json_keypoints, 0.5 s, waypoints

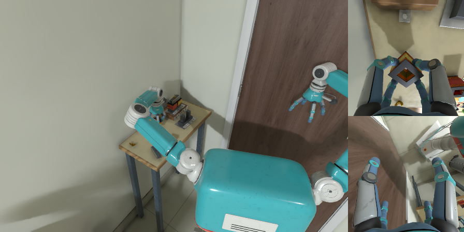R 416 -245 307, 0 0 -100, 0 100 0, 126, tips 0 -73 123, 72 0 123, 0 72 123, -72 0 123. L 466 537 59, 0 0 -100, 42 -91 0, 41, tips 0 27 123, 28 0 123, 0 -28 123, -29 0 123. Base. Camera -582 185 986, 76 18 -63, 22 -97 0
{"right": {"points": [416.2, -244.8, 427.1, 416.0, -317.8, 307.1, 415.9, -171.7, 307.1], "thumb": [0.0, -72.6, 123.2], "index": [72.4, 0.0, 123.3], "middle": [0.0, 72.4, 123.3], "ring": [-72.4, 0.0, 123.3]}, "left": {"points": [466.5, 537.7, 179.1, 479.0, 509.6, 59.1, 453.4, 565.4, 59.1], "thumb": [0.0, 26.5, 123.0], "index": [27.7, 0.0, 122.7], "middle": [0.0, -28.3, 122.8], "ring": [-29.3, 0.0, 123.0]}, "base": [0.0, 0.0, 0.000]}

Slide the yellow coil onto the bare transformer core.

{"right": {"points": [416.0, -245.3, 427.0, 415.9, -318.2, 307.0, 415.8, -172.1, 307.1]}, "left": {"points": [504.7, 488.9, 281.6, 519.2, 471.6, 161.4, 489.0, 507.4, 161.7], "thumb": [0.0, 1.3, 109.5], "index": [-5.8, 0.0, 103.9], "middle": [0.0, 6.3, 103.0], "ring": [6.2, 0.0, 103.3]}}
